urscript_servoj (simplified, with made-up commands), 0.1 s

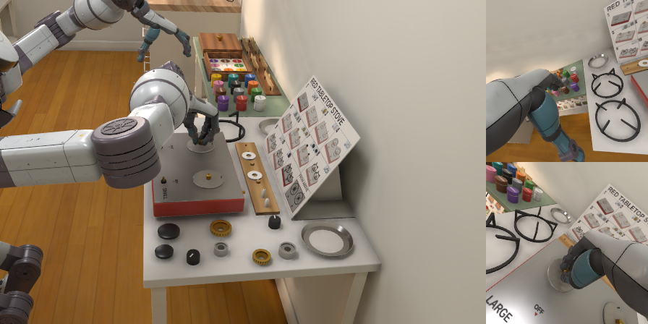R joints 143 25 -98 108 -111 71 -106, 737 106 91, -1 1 -100, 96 27 -1, 3, tips 21 47 153, 34 70 154, 9 70 154. L joints 129 76 -59 121 73 -100 57, 643 414 244, 1 0 -100, -94 -34 -1, 119, tips 22 29 142, 30 -145 144, 6 -145 145. Torso joints 269. Base. Camera 576 -1195 843, 19 82 -53, 98 -18 8
right: servoj([2.4937, 0.4283, -1.7062, 1.8818, -1.9387, 1.2406, -1.8511])
right: rq_move(249)
right: set_thumb([0.021, 0.047, 0.153])
right: set_index([0.034, 0.070, 0.154])
right: set_middle([0.009, 0.070, 0.154])
left: servoj([2.2498, 1.3197, -1.0329, 2.1035, 1.2796, -1.7504, 1.0030])
left: rq_move(0)
left: set_thumb([0.022, 0.029, 0.142])
left: set_index([0.030, -0.145, 0.144])
left: set_middle([0.006, -0.145, 0.145])
set_torso([0.269])
set_base([0.000, 0.000, 0.0000])

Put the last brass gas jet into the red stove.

right: servoj([2.5195, 0.3122, -1.7284, 1.8348, -1.9433, 1.5286, -1.4029])
right: rq_move(255)
right: set_thumb([0.022, 0.056, 0.150])
right: set_index([0.033, 0.064, 0.153])
right: set_middle([0.009, 0.063, 0.152])
left: set_thumb([0.022, 0.030, 0.142])
left: set_middle([0.006, -0.146, 0.145])
set_base([0.000, 0.000, -0.0003])
